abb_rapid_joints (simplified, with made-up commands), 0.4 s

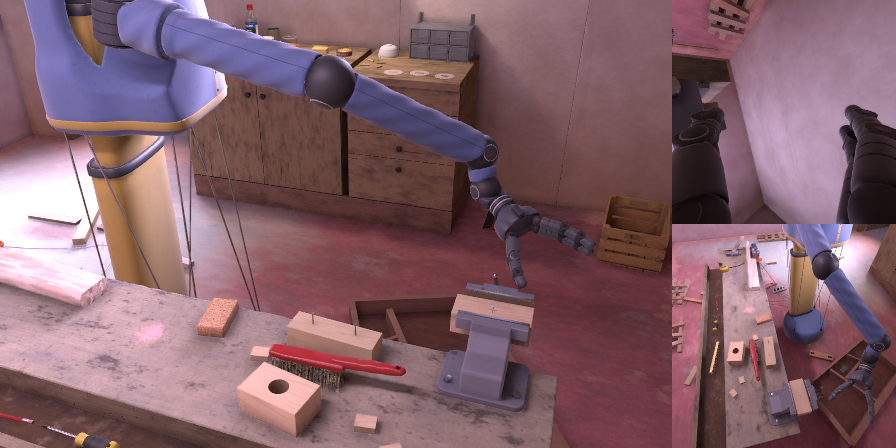R joints 81 12 -124 42 -55 -54 104, 1155 -390 992, 61 -73 -31, 79 55 27, 152, tips 0 -92 177, 15 90 178, -15 91 178. Torso joints 878. Camera 962 -1670 1775, -21 85 -49, 97 22 -3
MoveAbsJ [80.6,11.5,-123.9,41.9,-55.2,-53.6,104.3], v10, fine, tool0;
g_MoveTo 152.3;
Set_thumb [0.0,-92.0,176.7];
Set_index [15.2,90.4,177.9];
Set_middle [-15.2,90.9,178.1];
Set_torso [878.3];

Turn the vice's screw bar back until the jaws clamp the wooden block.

MoveAbsJ [80.3,12.6,-125.4,42.4,-53.7,-54.0,104.5], v60, fine, tool0;
Set_thumb [0.0,-91.5,176.5];
Set_index [15.2,90.7,177.8];
Set_middle [-15.2,90.3,177.6];
